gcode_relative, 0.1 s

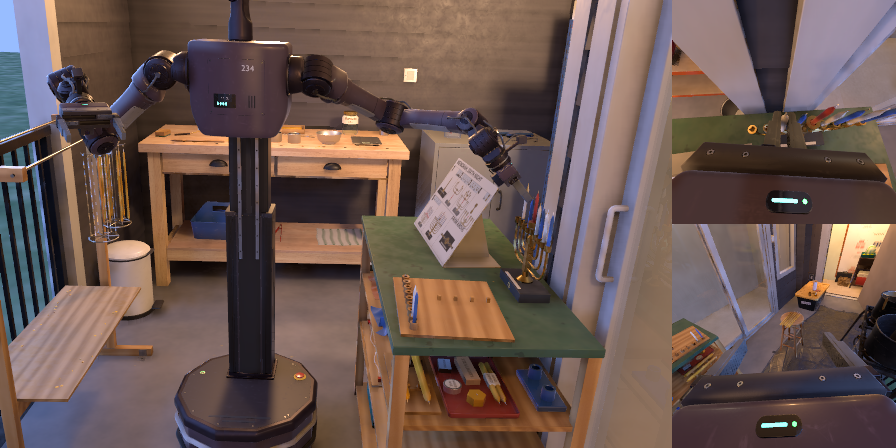R 493 -265 456, 77 54 -34, 58 -81 3, 110. L 203 853 268, 7 68 -73, 100 -10 0, 8. Base. Camera 1841 308 725, -95 0 -33, -2 100 4

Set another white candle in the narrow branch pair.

T2 G91 G1 X-0.5 Y2.0 Z-2.4 A0.2 B0.0 C-0.3 S7.0
